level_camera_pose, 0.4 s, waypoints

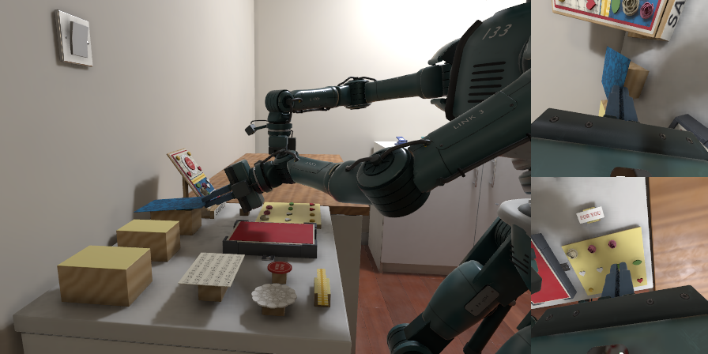R 37 193 961, 0 100 0, 13 0 99, 3. L -135 216 806, -91 40 12, 40 91 -5, 3. Base. Camera 291, 0 19 98, 100 0 0
R509548490500600500513500599003 L466554452409540512540591495003 B500500500

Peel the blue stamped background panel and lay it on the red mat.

R509548490500600501513500599007 L482544446402517513517598498000
